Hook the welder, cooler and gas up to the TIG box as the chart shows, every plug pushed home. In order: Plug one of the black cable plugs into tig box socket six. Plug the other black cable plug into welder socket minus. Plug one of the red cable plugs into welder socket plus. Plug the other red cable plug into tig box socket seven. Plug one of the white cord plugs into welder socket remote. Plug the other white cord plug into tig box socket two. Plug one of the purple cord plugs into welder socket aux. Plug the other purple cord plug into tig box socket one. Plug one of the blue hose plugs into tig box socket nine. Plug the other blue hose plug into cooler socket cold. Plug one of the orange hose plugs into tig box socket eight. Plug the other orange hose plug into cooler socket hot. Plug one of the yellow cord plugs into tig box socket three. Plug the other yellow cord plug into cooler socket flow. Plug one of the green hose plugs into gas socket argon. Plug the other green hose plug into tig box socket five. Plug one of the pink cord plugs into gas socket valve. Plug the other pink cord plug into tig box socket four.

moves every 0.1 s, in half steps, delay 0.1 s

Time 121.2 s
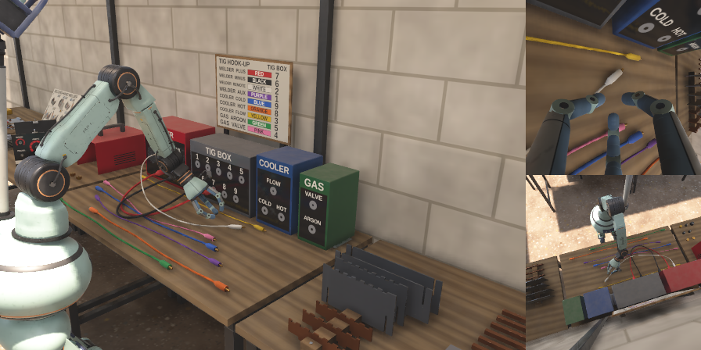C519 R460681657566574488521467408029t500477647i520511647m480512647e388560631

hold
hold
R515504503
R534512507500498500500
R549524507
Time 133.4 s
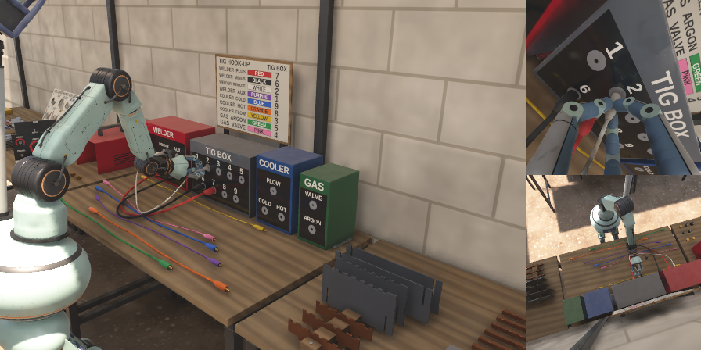C519 R438660717569528567571452448008t500490645i506505644m483508646e379564642

R502500501t500499500i499500500m501500500
R500500500t500498500i502501500m499501500
R500500500t500496500i503502500m497502500
R501504496i503502500
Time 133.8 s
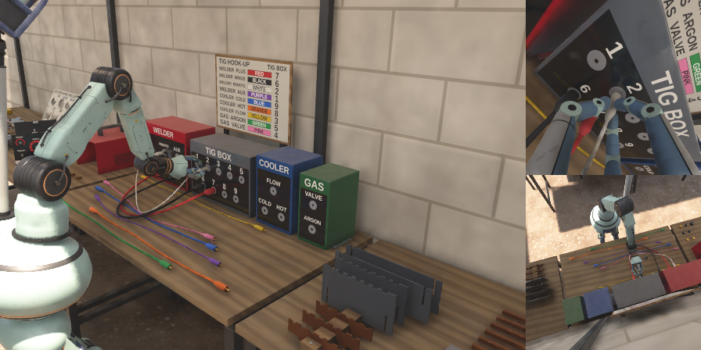C519 R438660717568529567571452448013t500487645i507506645m482509647e379563642

R500506493t500498500i502501500
R499504494t500499500m500499500
Ri500500499m503498500
hold
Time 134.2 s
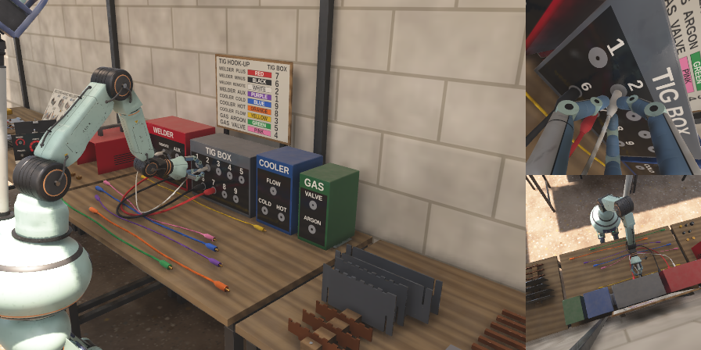C519 R438660716568529567571452448018t500485645i511508645m480510646e379563642

Rt500502501i503500501m505499500
Rm505499500
Rt500503501i503500502
Rt500498500m504498500
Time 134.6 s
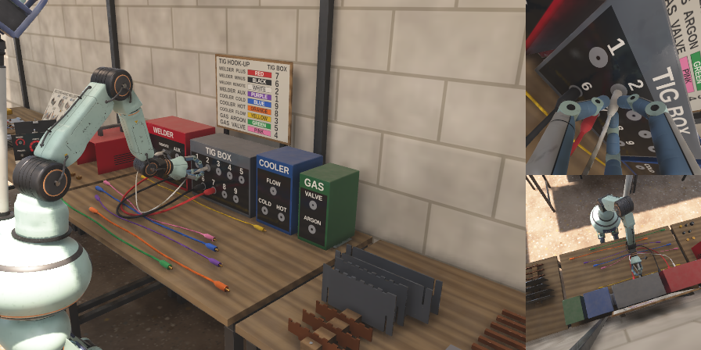C519 R438661716568529567571452448015t500486646i513508646m485508647e379563641

Rt500509495i489493494m512493493
Rt500516491i479488487m520488487
Rt500519490i478488485m520488485
R500500500t500520488i476486482m523486482
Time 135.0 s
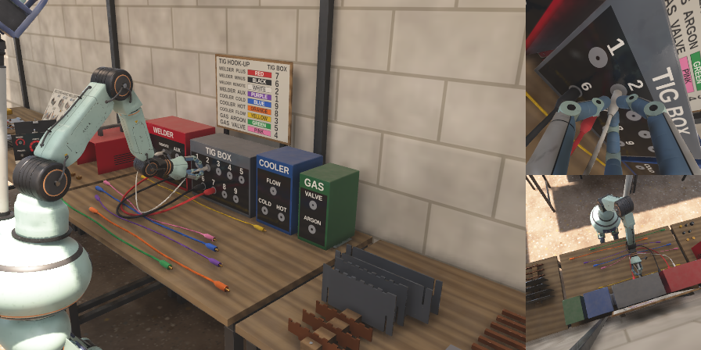C519 R438660716568529567571452448011t500487645i511506645m488507646e379563641

Rt500523485i473484478m527484478
Rt500523486i473484479
R502500501
Rt500522486
Rt500524485i472483477m528482477
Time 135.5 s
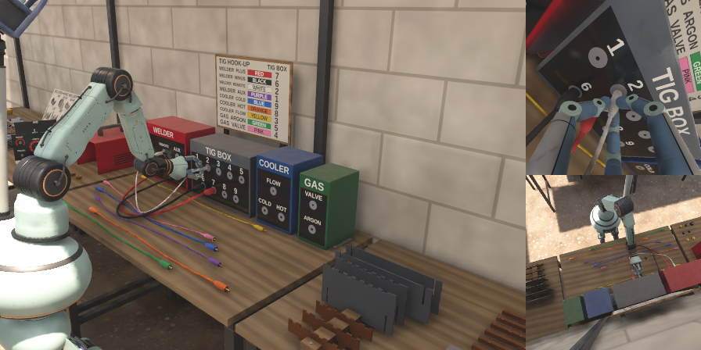C519 R438660716568528567571452448010t500488645i511506645m488507645e379563642

Rt500522486i474484479m526483479
Rt500524485i472483477m528482477
Rt500522486i474484479m526483479
hold
R500502500
R497502500
R499502504
R504502508
R511502512t500524485i473483478m528482477
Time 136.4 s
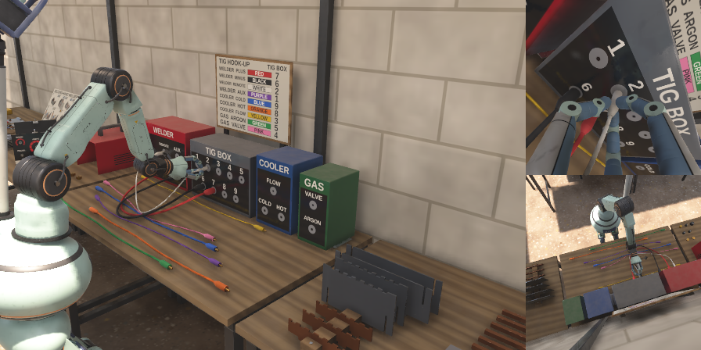C519 R437661716569528567571452448010t500488645i511506645m488507645e379563642

R516502516t500527482i470482474m531480472
R519502518t500530478i467480470m535479467
R521502519t500531477i465480466m537480465
R521502519
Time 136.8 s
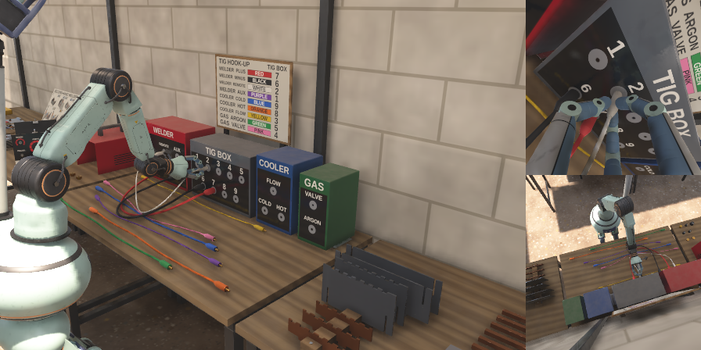C519 R438660717569528567571452448009t500488645i510506644m487506645e379564642

R518504513
R517506514
R516508516
R515506518
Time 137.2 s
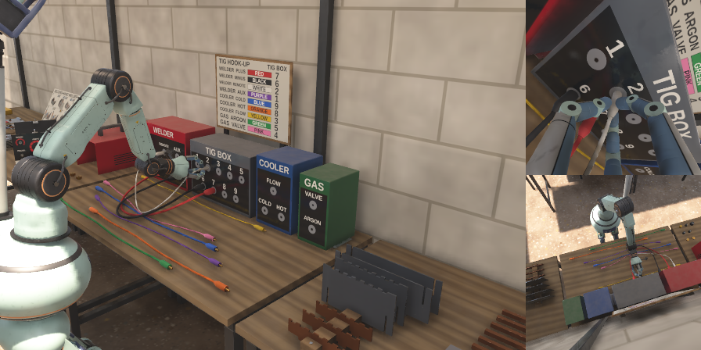C519 R439660717568528567571452448009t500489644i510507644m487506645e380564642

R513506519
hold
R517504517
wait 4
R509502509
R502500501t500523485i472483477m530483476
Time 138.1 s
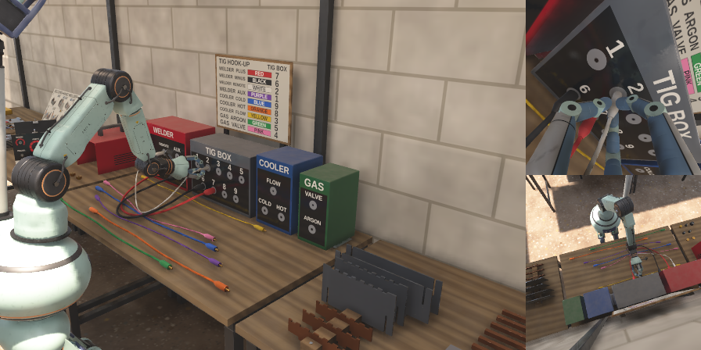C519 R439660717569528567571452448009t500489644i510507644m487506645e379564642

R500500500t500508496i489493494m512493494
R500500500t500499500i500501500m499500500
Rt500497500i502501500m498501500
Rt500496500i504502500m496502500
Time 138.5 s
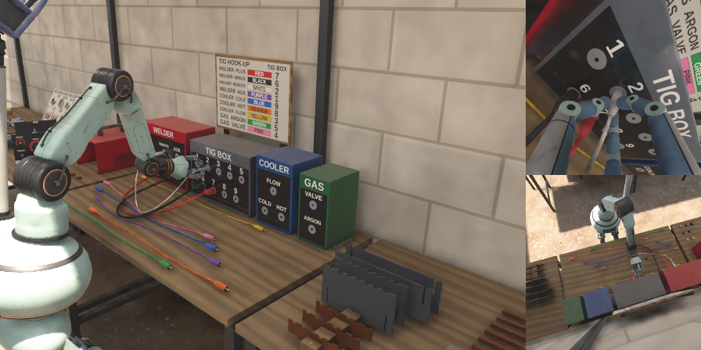C519 R438660717568528567571452448013t500487645i511508645m486507646e379564642

Rt500491500i508504500m494504500
Rt500491501i510505501m493504500
Ri506503502m496503501
hold
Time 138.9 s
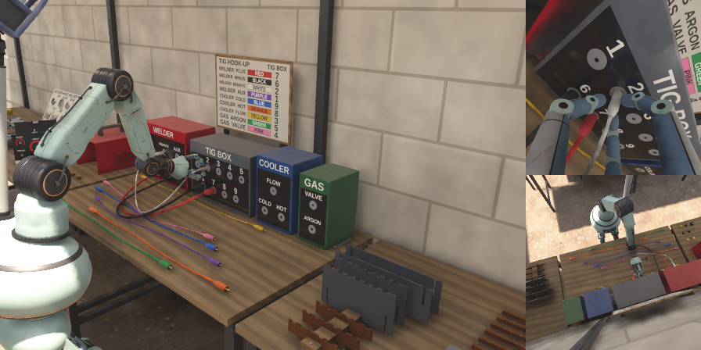C519 R439660717568529567571452448029t500478645i519512645m480511646e379564642

R498500499t500499501
R496498495
R481490482
R461480465
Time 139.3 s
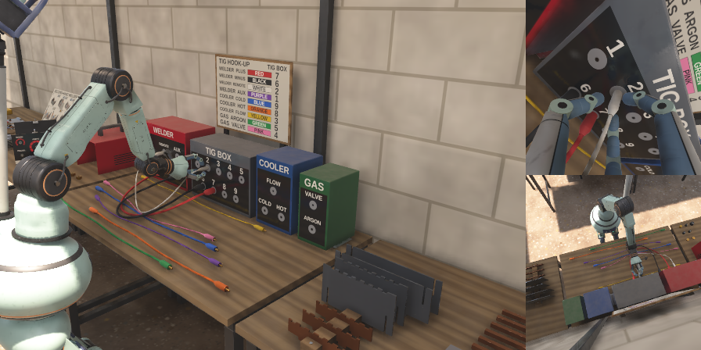C519 R438660716568529567571452448032t500476646i521512646m479512646e379563642

R435474449497494500500
R414474444495486504500
R401490460491472509500
R397510479488460511500m501500500
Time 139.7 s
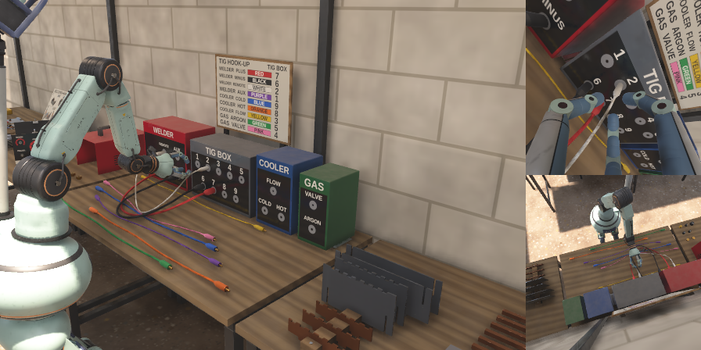C519 R422655706562532571576452455032t500476647i520512647m479512646e373554635

R396522491483454510500t500506498i493496497m507496497
R397524496483452510500t500501500i499499500m501500500
R399524497481452509500t500507497i491494496m509495496
R402526497480452508500t500498501i502501501m498501501
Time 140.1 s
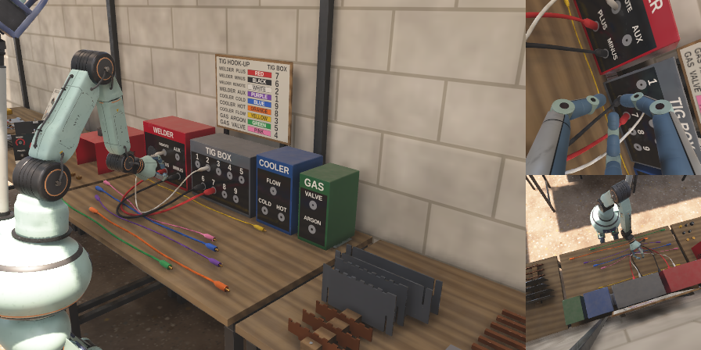C519 R398660704534544583588455488025t500479646i517510645m482510645e369548630

R399524497479452505500
R398524499479452505500
R400526500479450502500
R401526498480452501500m499501501
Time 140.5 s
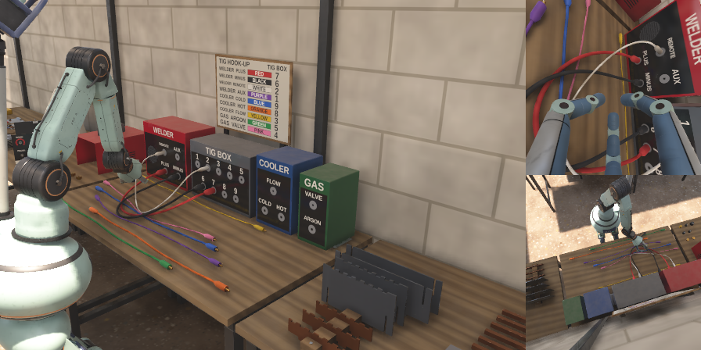C519 R375665704503558582587459526027t500478646i518511646m481511646e367546627

R400526500481452499500
R398526502480452498500
R398538509481454496500
R406548515483458496500
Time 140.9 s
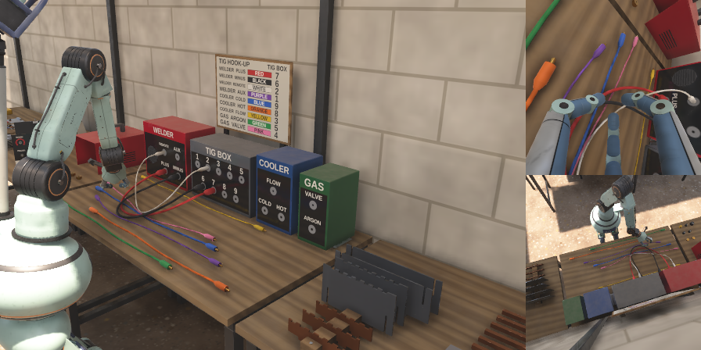C519 R353672703478569569571463560029t500477646i519511646m481512647e363546629

R435548520488472496500
R467538519495488497500
R486522510
R495508504
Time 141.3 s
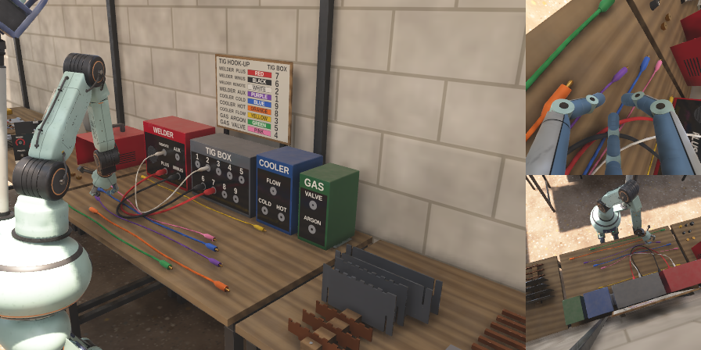C519 R340681707469575559559466573029t500477646i519511646m481512647e359552639

hold
hold
hold
R490502515499498502500
R477508533
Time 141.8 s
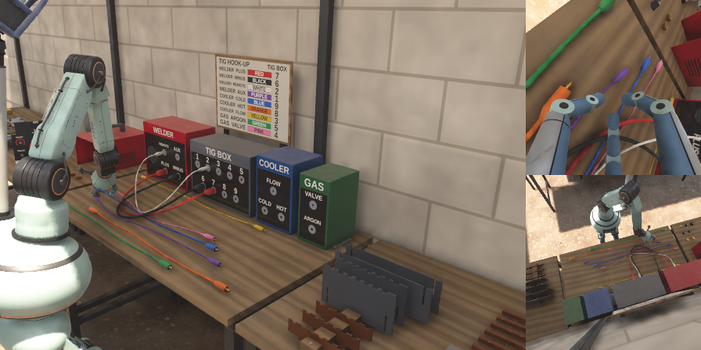C519 R340681708469574559559466573029t500477646i519511646m481512647e359553640

R468516549
R463524552500498500500
R468536546
R479544534
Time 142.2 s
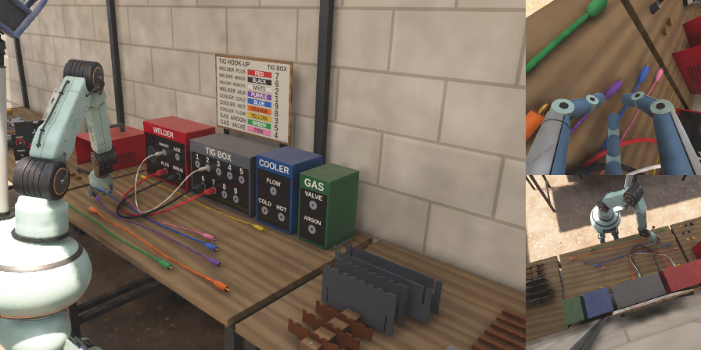C519 R332686718467575558558467575029t500477646i519511646m481512647e355558646

R490538517
R497528505
R500516500
hold
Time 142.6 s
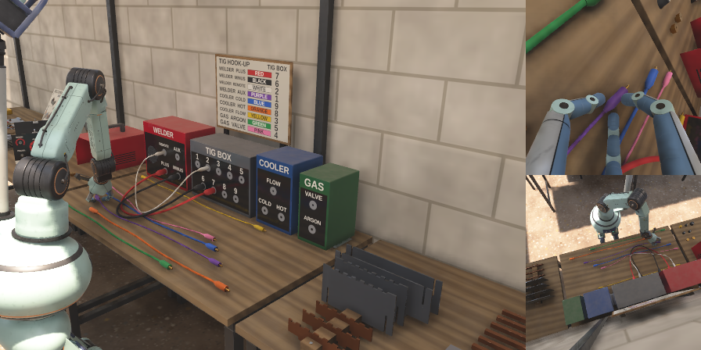C519 R330693721467574558558467575028t500478646i519511646m481512647e354565653

hold
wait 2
R500506503t500510501i491495501m510493500
R500510503
R500512503t500503500i497498499m503498499
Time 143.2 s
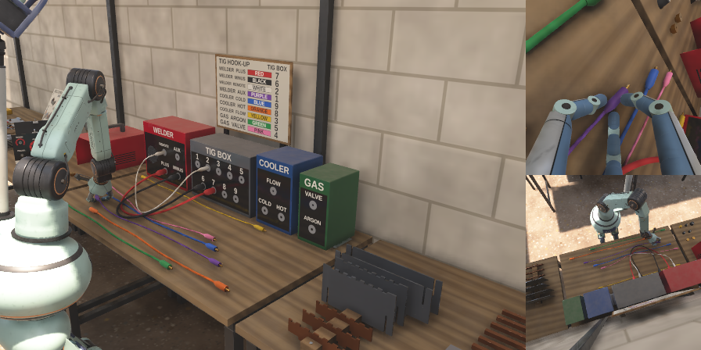C519 R330694721467574558558467575019t500484646i516509647m485509647e354566654

Rt500503498i493496496m506495496
Rt500506496i489494493m511491492
R502508501500500500500t500509496i486492492m514489491
Rt500504498i492495496m508493496
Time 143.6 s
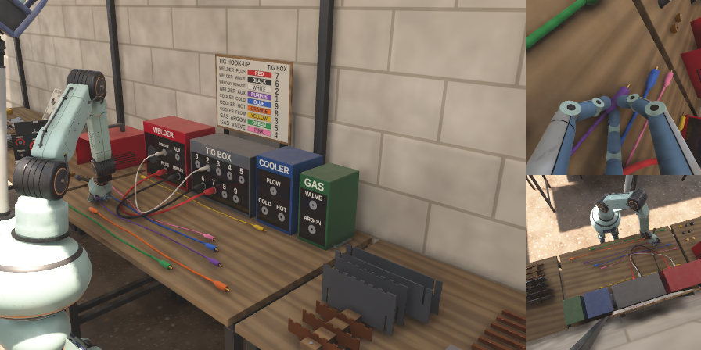C519 R330694722467574559558467574011t500487645i513507646m489508646e354566654

R500506500t500502499i495497498m504496498
R501498498i495498498m504495498
R502484497
R503466492i497499499
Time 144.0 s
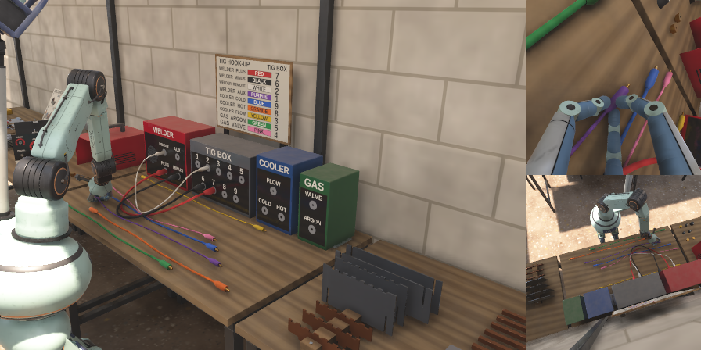C519 R330694722467574559558467575010t500486645i510506645m489508646e354566654

R506454487t500505498m505494497
R508448486t500504498i501500501
R506450487m504494497
R504470491
